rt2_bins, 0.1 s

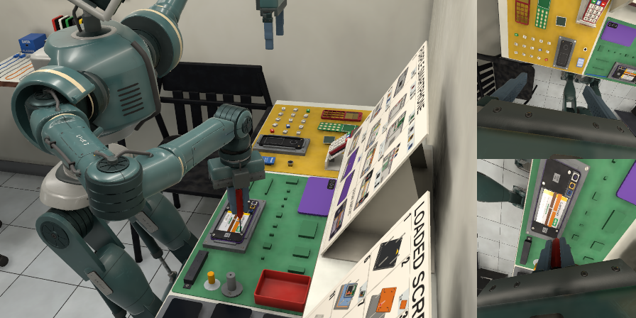R 392 -138 98, -1 1 -100, 84 54 -1, 14. L 365 337 320, 0 0 -100, 0 -100 0, 110. Base. Camera 698 -992 759, -28 81 -51, 95 29 -7

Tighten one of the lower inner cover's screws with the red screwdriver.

0 128 128 128 128 128 170 255 128 128 128 128 128 128 0 128 128 128
